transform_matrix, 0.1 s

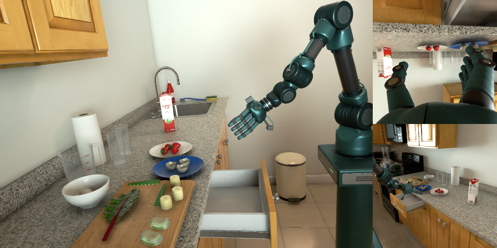R 562 183 1020, 86 10 -50, -12 99 0, 121, tips 0 -71 144, 35 69 147, 12 69 147, -12 69 147, -35 69 146. Camera 518 1319 1346, 21 -94 -25, -97 -19 -12
matrix: -0.498 -0.120 0.859 0.562 -0.060 0.993 0.104 0.183 -0.865 0.001 -0.501 1.020; gripper: 0.121; thumb: 0.000 -0.071 0.144; index: 0.035 0.069 0.147; middle: 0.012 0.069 0.147; ring: -0.012 0.069 0.147; little: -0.035 0.069 0.146

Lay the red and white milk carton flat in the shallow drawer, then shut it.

matrix: -0.497 -0.146 0.856 0.596 -0.073 0.989 0.126 0.134 -0.865 0.001 -0.502 1.027; gripper: 0.122; middle: 0.012 0.069 0.146; ring: -0.012 0.070 0.147
